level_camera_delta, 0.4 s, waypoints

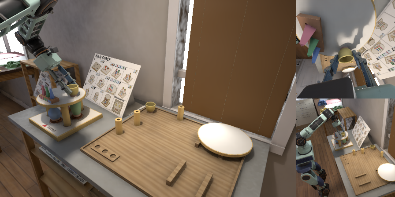R -365 348 830, 57 82 -7, 13 -1 99, 54. Base. Camera 539, 1 44 90, 100 -2 0

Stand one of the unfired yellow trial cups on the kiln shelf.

R500500500500500500515 B500500500
